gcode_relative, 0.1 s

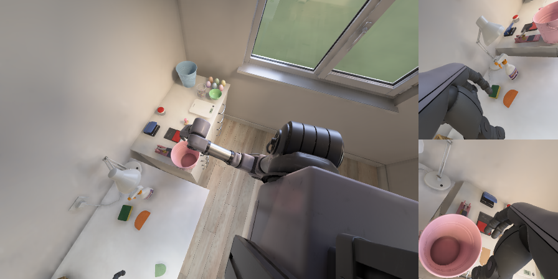R 402 -321 1160, -14 3 -99, 96 -23 -14, 60, tips 15 9 125, 24 84 126, 5 84 125, -14 84 122, -36 85 109. L 381 320 1175, 0 0 -100, -82 57 0, 39, tips 15 -9 124, 24 -83 126, 5 -44 74, -11 -40 66, -27 -37 60. Base. Camera 182 -57 1884, 15 -39 -91, -93 -36 0

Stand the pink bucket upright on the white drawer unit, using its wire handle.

M2
